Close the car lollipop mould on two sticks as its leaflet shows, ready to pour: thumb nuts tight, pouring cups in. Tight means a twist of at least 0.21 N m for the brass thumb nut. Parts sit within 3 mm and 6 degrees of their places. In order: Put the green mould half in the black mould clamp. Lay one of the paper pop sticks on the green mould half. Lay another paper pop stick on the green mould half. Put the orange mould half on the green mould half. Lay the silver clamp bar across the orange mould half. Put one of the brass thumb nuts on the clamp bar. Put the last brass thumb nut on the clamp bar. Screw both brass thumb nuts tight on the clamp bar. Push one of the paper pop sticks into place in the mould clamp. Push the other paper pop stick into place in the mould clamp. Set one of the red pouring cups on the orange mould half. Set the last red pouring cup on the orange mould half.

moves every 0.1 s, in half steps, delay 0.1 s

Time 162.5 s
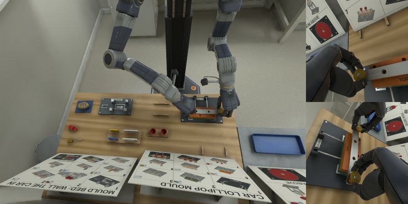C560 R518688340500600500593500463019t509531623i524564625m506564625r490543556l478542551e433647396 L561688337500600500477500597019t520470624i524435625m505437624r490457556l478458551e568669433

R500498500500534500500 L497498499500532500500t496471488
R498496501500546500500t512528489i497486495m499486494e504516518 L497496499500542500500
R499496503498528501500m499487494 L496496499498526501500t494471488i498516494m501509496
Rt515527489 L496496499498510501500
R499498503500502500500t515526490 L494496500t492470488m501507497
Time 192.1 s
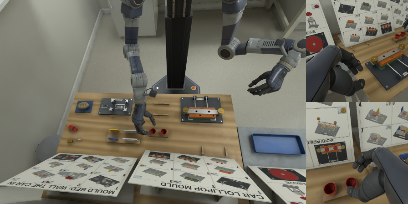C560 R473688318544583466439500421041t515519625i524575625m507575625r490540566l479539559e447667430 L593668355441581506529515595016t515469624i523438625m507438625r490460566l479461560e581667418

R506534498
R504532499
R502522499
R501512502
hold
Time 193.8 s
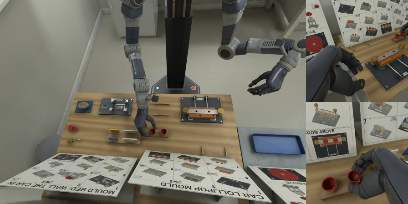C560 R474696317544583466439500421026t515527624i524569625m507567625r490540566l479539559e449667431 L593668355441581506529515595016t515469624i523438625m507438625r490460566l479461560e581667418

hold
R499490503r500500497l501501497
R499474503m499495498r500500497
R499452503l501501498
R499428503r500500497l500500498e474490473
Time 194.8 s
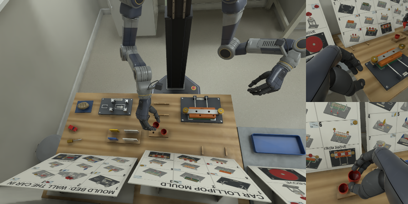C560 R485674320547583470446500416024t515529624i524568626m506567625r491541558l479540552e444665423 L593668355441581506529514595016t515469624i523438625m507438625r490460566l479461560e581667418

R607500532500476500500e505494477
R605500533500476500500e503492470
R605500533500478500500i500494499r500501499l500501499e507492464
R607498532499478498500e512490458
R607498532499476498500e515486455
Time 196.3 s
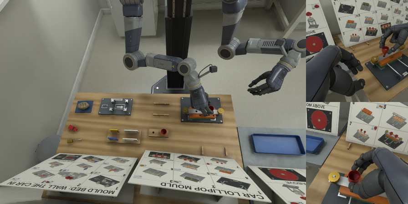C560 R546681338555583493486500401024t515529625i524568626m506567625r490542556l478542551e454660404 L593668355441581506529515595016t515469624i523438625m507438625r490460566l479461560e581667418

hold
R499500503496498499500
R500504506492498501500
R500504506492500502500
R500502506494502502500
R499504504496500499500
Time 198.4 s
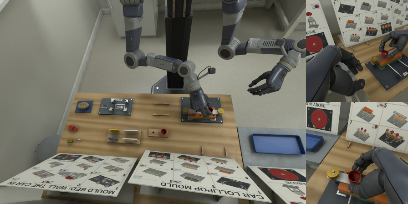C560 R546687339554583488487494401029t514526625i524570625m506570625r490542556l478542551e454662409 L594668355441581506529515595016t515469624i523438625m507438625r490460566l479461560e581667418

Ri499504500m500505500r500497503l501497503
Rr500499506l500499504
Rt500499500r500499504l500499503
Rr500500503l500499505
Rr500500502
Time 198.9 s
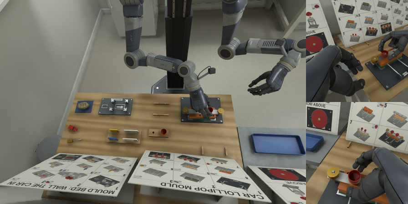C560 R546687339554583488487494401042t515518625i524575625m506575625r490540562l478540555e454662409 L594668355441581506529515595016t515469624i523438625m507438625r490460566l479461560e581667418

Rr500500502l501500504
R499488503r500500502
R499474503r500500502
R489460499500502500500r500500502
R470450493500506500500e489492487
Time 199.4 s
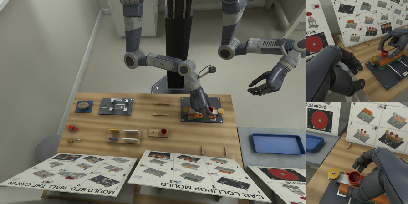C560 R546683339554583487486494401042t515518625i524575625m506575625r490540565l479539560e454662408 L594668355441581506529515595016t515469624i523438625m507438625r490460566l479461560e581667418

R442460483502512499500
R415484473502518499500
R399502468502524499500
R395506467503524497500e481512544
R395506467503524497500e483508537
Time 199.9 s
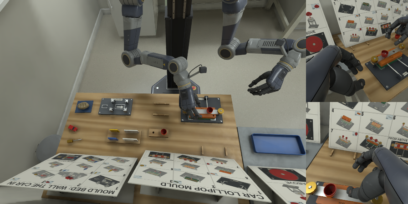C560 R526678332552583480471496404042t515518625i524575625m506575625r490540566l479540560e448664416 L593668355441581506529515595016t515469624i523438625m507438625r490460566l479461560e581667418

R396506467502524499500e487508532
R396508467502524499500e492506526
R394508465502524499500e492504520
R399506468502524499500e491500511
R411506472502522499500
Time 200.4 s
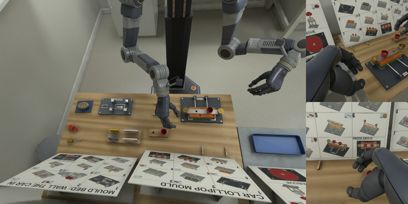C560 R497680321548583471450499413042t515518625i524575625m506575625r490540566l479540560e446665423 L593668355441581506529515595016t515469624i523438625m507438625r490460566l479461560e581667418

R434512479502516499500
R465522490
R489522499500502500500
hold
hold
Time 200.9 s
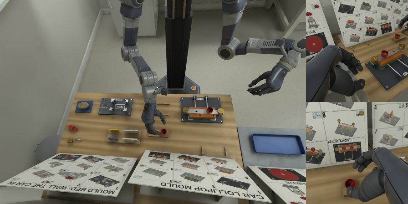C560 R485684317546583467442500419042t515518625i524575625m506575625r490540566l479540560e446666425 L593668355441581506529515595016t515469624i523438625m507438625r490460566l479461560e581667418

hold
hold
R504516499
R507532496500502500500
R509542495
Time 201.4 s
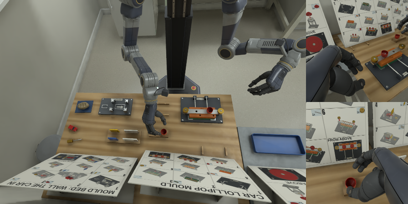C560 R486688317545583467441500419042t515518625i524575625m506575625r490540566l479540560e446666425 L593668355441581506529515595016t515469624i523438625m507438625r490460566l479461560e581667418

R507544496
R504534499
R501520502
R499510503
hold
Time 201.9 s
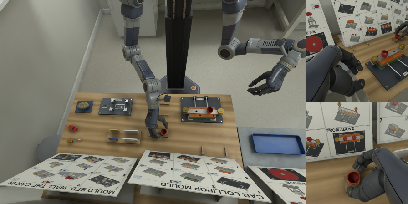C560 R487696316545583467441500419042t515518625i524575625m506575625r490540566l479540560e448666426 L593668355441581506529515595016t515469624i523438625m507438625r490460566l479461560e581667418

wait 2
Rt500507500i500495500m500495500
hold
Rt500507500i500495500m500495500
Rt500506500i500495500m500495500
Rt500506500i500495500m500495500
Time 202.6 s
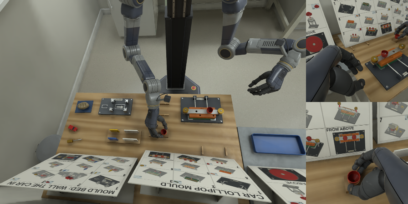C560 R487696316545583467441500419029t515526625i524570626m506570625r490540566l479540560e448666426 L593668355441581506529515595016t515469624i523438625m507438625r490460566l479461560e581667418

Rt500501499i500494500m500495500
Rt500503499i500498500m500499500
Rt501508498i500497499m500498499l500500499
Rt501514497i499496498m500497498r500500497l500500497
Rt501515496i499494498m500495498
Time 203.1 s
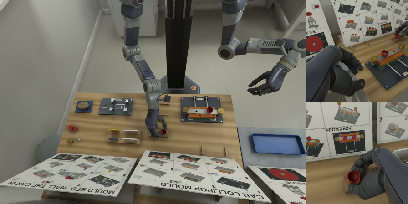C560 R487696316545583467441500419025t515527625i524567626m506566625r490540566l479540559e448666426 L593668355441581506529515595016t515469624i523438625m507438625r490460566l479461560e581667418

R499490503i499493498r500500497l501500497
R499474503r500500497l501501498
R498452501r500500497l501501498e484492482
R498430501r500500497l500500498
R513420508500496500500
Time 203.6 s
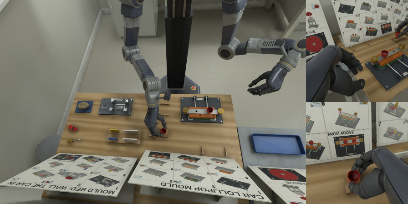C560 R487688316545583467441500419023t515529624i524567625m506566625r490540561l479540555e445665423 L593668355441581506529515595016t515469624i523438625m507438625r490460566l479461560e581667418

R539422523500488500500r500501497l500500498
R562442536500482500500
R583474547500478500500
R595496553500474500500t502512497m500494498r499501499l500501498e508500493
R598500554500474500500
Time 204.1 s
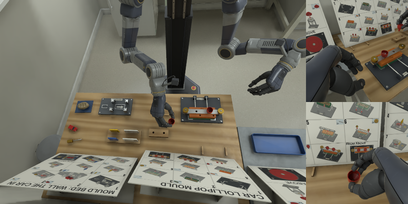C560 R500674323549583473451500413023t515529624i524567625m506566625r491541558l479540553e446664419 L593668355441581506529514595016t515469624i523438625m507438625r490460566l479461560e581667418

R595498553500474500500
R593500554500474500500r500501499
R580508545500478500500
R557524532499484498500
R530532520499490498500e502502506
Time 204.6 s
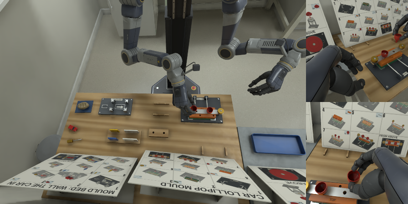C560 R526675337553583485473500404023t515528625i524567625m507566625r490542556l478541551e449664416 L593668355441581506529515595016t515469624i523438625m507438625r490460566l479461560e581667418

R509528510e499502509
R499520503
hold
hold
hold
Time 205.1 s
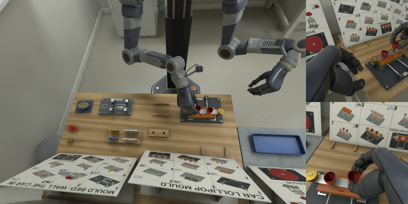C560 R530681339554583487477500403023t515528625i524567625m507566625r490542556l478541551e449665419 L593668355441581506529515595016t515469624i523438625m507438625r490460566l479461560e581667418

R499502504498500501500
R497504505494500502500
R497504505492500502500
R500504506494500502500
R499504504496500501500
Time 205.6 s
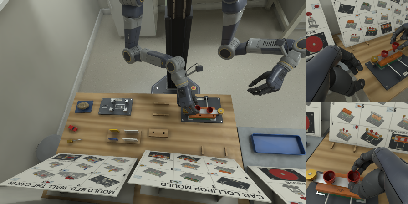C560 R530682340553583484477496403023t515528625i524567625m507566625r490542556l478541551e450666421 L593668355441581506529515595016t515469624i523438625m507438625r490460566l479461560e581667418

R497504503
R496508501
R499514503
R499518503
R499516503
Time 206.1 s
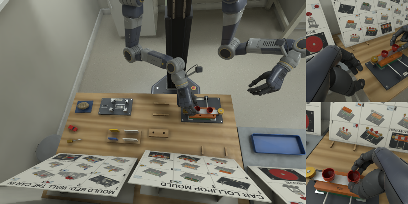C560 R530686340553583483477495403023t515528625i524567625m507566625r490542556l478541551e451667424 L593668355441581506529515595016t515469624i523438625m507438625r490460566l479461560e581667418

R499510503
hold
hold
Rt500510498i499495499m500496499r500501500
Rt500503500i500498500m500499500
Rt500499500i500501500m500501500r500499500
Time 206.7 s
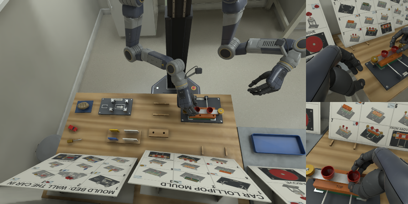C560 R530687340553583483477494403024t515528625i524567625m507566625r490543556l478541551e451667425 L593668355441581506529515595016t515469624i523438625m507438625r490460566l479461560e581667418

Rt500498500i500502500m500502500r500499500
Rt500497500i500503500m500503500
Rt500496500i500504500m500504500
Rt500492500i500506500m500507500r500500503l500500503
Rr500499504l500499503
Rr500499507l501498506
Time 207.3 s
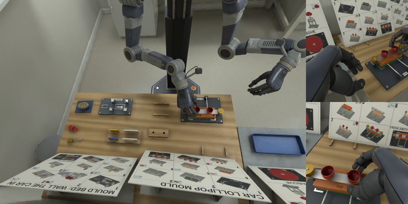C560 R530687340553583483477494403040t515519625i524575626m507574625r490541559l478541553e451667425 L593668355441581506529515595016t515469624i523438625m507438625r490460566l479461560e581667418

Rl500499503
Rr500500504l500500503
Rl500500502
Rr500500502
Rt500501500
R498494501l500500501
R499480503
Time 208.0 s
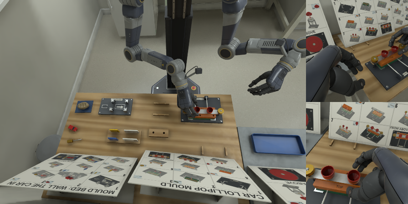C560 R530687340553583483477494403042t515518625i524576626m507575625r490541566l478539558e451667425 L593668355441581506529515595016t515469624i523438625m507438625r490460566l479461560e581667418

R495462504500498500500
R480442504500492500500
R462432506500484500500e476494491
R438450510500474500500e471498520
R418476514499464498500e471502545
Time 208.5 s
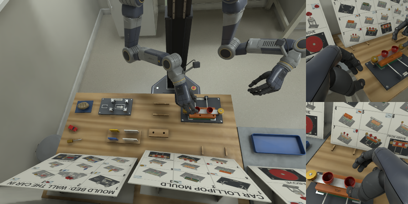C560 R526676341554583486484494402042t515519625i524576626m507575625r490541566l478540559e448666423 L594668355441580506529515595016t515469624i523438625m507438625r490460566l479461560e581667418

R407484518499456498500e466498543
R396484517499450498500e446488520
R392484519499450498500e427476501
R398486517501452497500e424468491
R415486515501460497500e436468485
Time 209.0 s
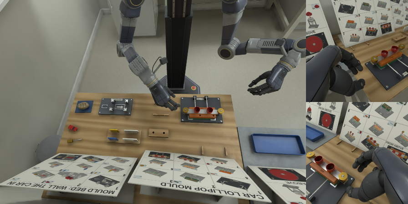C560 R501670346556582508524493403042t515519625i524576626m507575625r490541566l478540559e436664431 L593668355441580506529515595016t515469624i523438625m507438625r490460566l479461560e581667418

R439488512499472498500e454476488
R465494507499482498500
R486498502
hold
R501498502
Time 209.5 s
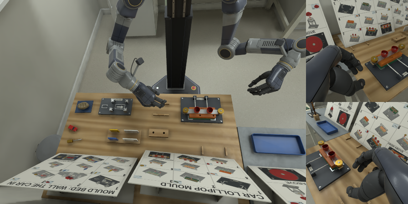C560 R487668348554581521546492411042t515519625i524576626m507575625r490541566l478540559e426659429 L593668355441581506529515595016t515469624i523438625m507438625r490460566l479461560e581667418

hold
R499500503
hold
hold
hold
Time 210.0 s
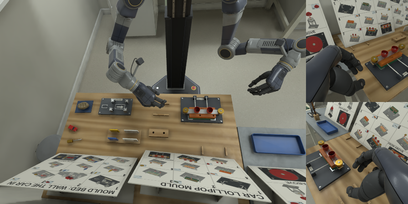C560 R487668348554581521546493411042t515519625i524576626m507575625r490541566l478540559e426659429 L593668355441581506529515595016t515469624i523438625m507438625r490460566l479461560e581667418

hold
hold
hold
hold
hold
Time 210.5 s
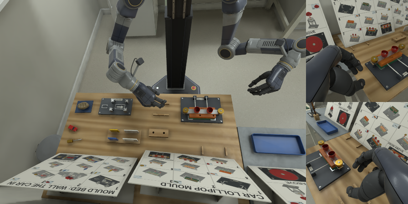C560 R487668348554581521546493411042t515519625i524576626m507575625r490541566l478540559e426659429 L593668355441581506529515595016t515469624i523438625m507438625r490460566l479461560e581667418

done
